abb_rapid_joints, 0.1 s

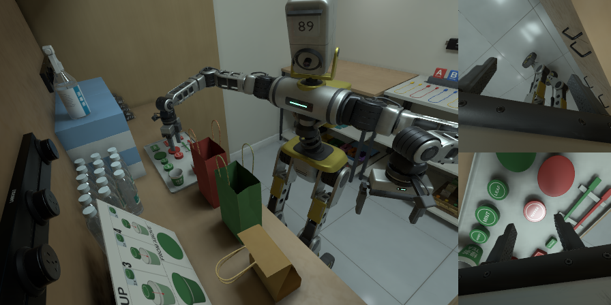R joints 107 75 -113 91 -86 84 -111, 424 -454 980, 0 0 -100, -82 -58 0, 59. L joints 105 95 -86 125 -80 106 -119, 291 396 1072, 0 0 -100, 50 -87 0, 110. Torso joints 445. Base. Camera 818 458 1574, -50 -65 -57, -74 66 -9
T_ROB_R: MoveAbsJ [107.1,75.1,-112.9,90.5,-85.6,83.9,-111.0], vmax, fine, tool0;
T_ROB_R: g_MoveTo 58.8;
T_ROB_L: MoveAbsJ [104.9,95.0,-86.3,124.6,-80.3,105.8,-119.2], vmax, fine, tool0;
T_ROB_L: g_MoveTo 110.0;
Set_torso [445.1];
Set_base [0.0,0.0,0.0];

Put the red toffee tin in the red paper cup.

T_ROB_R: MoveAbsJ [103.4,74.7,-113.8,90.3,-86.4,79.5,-110.7], vmax, fine, tool0;
